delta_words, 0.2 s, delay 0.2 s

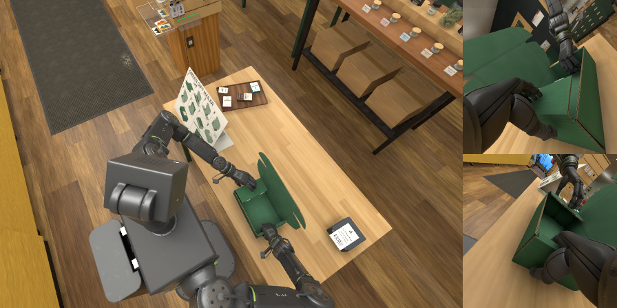R 173 1203 167, -8 100 4, -27 -6 96, 8, tips 13 25 104, 18 44 105, 4 47 105, -10 50 102, -23 67 92. L 91 1131 374, 36 92 -17, -83 40 39, 63, tips 13 -1 105, 19 -75 106, 3 -78 106, -11 -78 102, -24 -79 90. Base. Camera 1219, 1 90 44, 100 -1 0

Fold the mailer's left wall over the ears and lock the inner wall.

R down 9 near 3 tipnear 1 cw 1 tipleft 3 close 8t502519494i498490496m500495498r500498499l500499500 L left 9 down 3 near 10 tipaway 1 cw 23 tipleft 2 open 1t500501500i499499500m500500500r500500500l500500500 B500500500
